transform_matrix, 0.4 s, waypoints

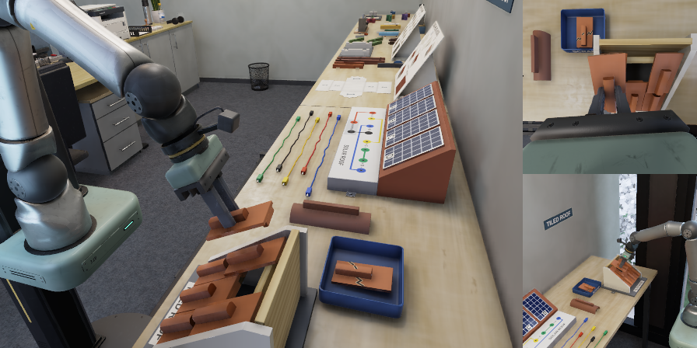R 547 -77 192, 41 4 -91, 9 -100 0, 19. Camera 771 -516 542, -30 81 -49, 95 32 -6
matrix: 0.908 0.087 0.409 0.547 0.079 -0.996 0.037 -0.077 0.411 -0.001 -0.912 0.192; gripper: 0.019

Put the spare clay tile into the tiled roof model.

matrix: 0.871 0.008 0.491 0.556 0.006 -1.000 0.005 -0.142 0.491 -0.001 -0.871 0.162; gripper: 0.000
